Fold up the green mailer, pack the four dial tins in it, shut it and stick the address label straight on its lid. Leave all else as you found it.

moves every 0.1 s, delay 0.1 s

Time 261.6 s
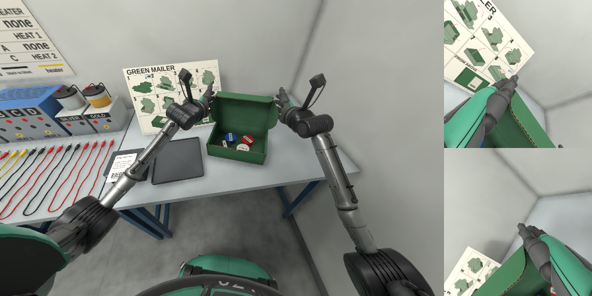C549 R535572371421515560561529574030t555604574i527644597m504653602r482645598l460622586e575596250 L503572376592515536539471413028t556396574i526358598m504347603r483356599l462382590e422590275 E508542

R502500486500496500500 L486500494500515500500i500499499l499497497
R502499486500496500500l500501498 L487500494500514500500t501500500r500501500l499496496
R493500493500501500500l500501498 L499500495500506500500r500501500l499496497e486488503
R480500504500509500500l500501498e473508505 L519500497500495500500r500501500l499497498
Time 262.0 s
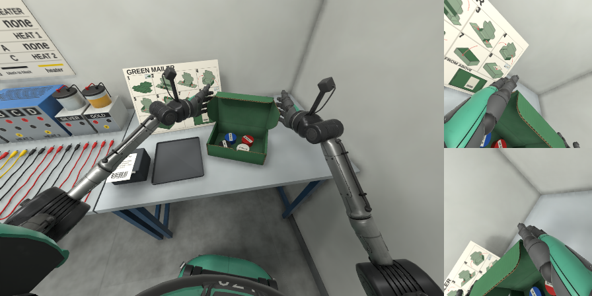C549 R536572366418515556558529576030t555604574i527644597m504653602r482645598l460623586e580596246 L499572372597515517521471407029t556396575i527356596m504347602r483359602l461379587e408582277 E508542

R473500511500514500500l500501497e466506511 L529500498500488500500t498499500r499495494l500499499
R475499512500514500500e471502512 L527499499500487500500t499500500
R483499511l500501497e486498512 L522500501500489500500r499496495l500499498
R493499512501498501500r500499501l499501497e503494512 L516500503500491499500t501500500r499499498l500500499
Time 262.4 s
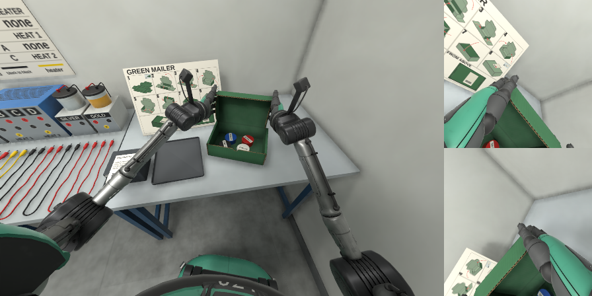C549 R527572370430516570571528565030t555604574i527644596m504653602r482647595l460624584e569599249 L508572373593516532536472411029t555396575i527356596m504347602r483353596l460377584e418588276 E508542

R499499514501492501500l499501497 L513500505500492499500t501500500r499503503l500501501
R502499514500490502500i500498503r500497504l499502496 L512500505499493498500m500500501r499504503
R502499510500492502500i500497504m501500500r500496505l499502496 L510500503499495498500i500502503r499504504
R499499505r500495506l499502495 L508500501t501500500m500501502r499505504
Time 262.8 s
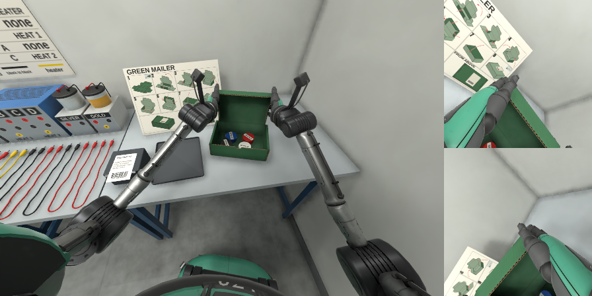C549 R529572375425517564565528570031t555604574i527646594m504653601r482648594l460625582e573595254 L511571376588516545548472417031t556396575i527355595m504345600r482352594l460376584e428592276 E508542

Ri500497503m500500501r500496505l499501496 Lr499506504l500502502
Ri500497503m500500501r500495505l499502495 Lt499500500r499505503l500502503
Ri500496504r500495506l499502495 Lt498499500i500503504m500503503r499503501
R494500501500499502500r500494507l498502494 L506500498499503498500i500504504r499503503
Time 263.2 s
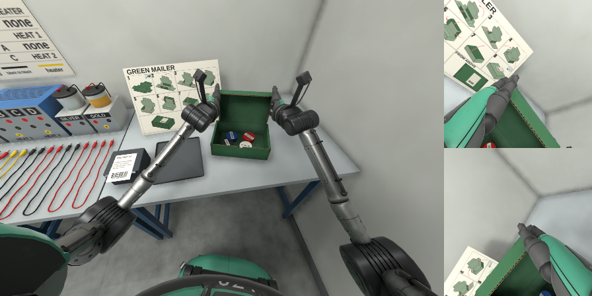C549 R529572375424517563565528571031t555604574i527644596m504655601r482647595l460627580e575594255 L511571376587516546549472418031t556396574i527355595m504345601r482353593l460376584e431593276 E508542

R493500503498501502500i500497504 L506501497497505498500l500502502
R492500501494501503500i500496504r500493507l499501495 L505501495493505498500t501500500r500504505l500501501
R492499497489500505500i500497504r500493507l499501496 L505500494488504498500
R493498493487498505500r499493508l500501496 L505500491485503499500i499504504m499503503r499505506l500502502
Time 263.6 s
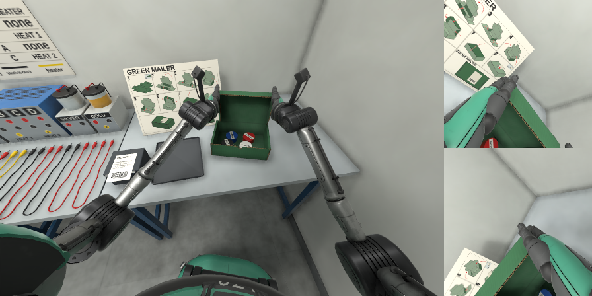C549 R529572376426520564567533567030t555604574i527643597m505654601r484646595l458629576e573594256 L511571375588519543547467418030t556396574i528356595m506346601r483353592l460377585e429592277 E508542

R493499490486498505500i500497503m499498502l501496506 L505501489485502499500i499504505m499503504r498505507
R492503486489498505500i500498502r496493508l502493511 L504505484488503498500i498504505m498503504r498505507
R492507480494497504500r496492509l502493511 L502510479493504498500i498504505r498505507e492504492
R492513475500496502500i500501500r495491510l501496506 L501515475499505498500t499500500i498503504m497504504e485508482
